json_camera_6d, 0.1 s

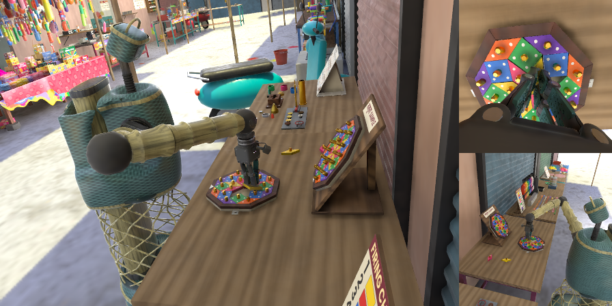R 82 98 1328, 13 90 41, -58 41 -70, 6. Base. Camera 707, -15 -90 -41
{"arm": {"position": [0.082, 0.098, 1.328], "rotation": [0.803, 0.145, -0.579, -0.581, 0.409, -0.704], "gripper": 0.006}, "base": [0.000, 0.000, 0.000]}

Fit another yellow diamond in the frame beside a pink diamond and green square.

{"arm": {"position": [0.082, 0.101, 1.329], "rotation": [0.792, 0.153, -0.591, -0.595, 0.407, -0.693], "gripper": 0.000}, "base": [0.000, 0.000, 0.000]}
